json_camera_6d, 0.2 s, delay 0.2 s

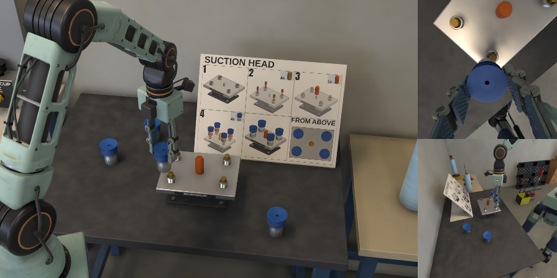R -116 27 1409, -1 77 63, 78 40 -48, 49. Base. Camera 1930, 0 -77 -64
{"arm": {"position": [-0.116, 0.027, 1.409], "rotation": [0.623, -0.491, 0.609, 0.782, 0.400, -0.477], "gripper": 0.049}, "base": [0.000, 0.000, 0.000]}

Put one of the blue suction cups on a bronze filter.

{"arm": {"position": [-0.100, 0.036, 1.416], "rotation": [0.496, -0.553, 0.669, 0.868, 0.319, -0.380], "gripper": 0.039}, "base": [0.000, 0.000, 0.000]}
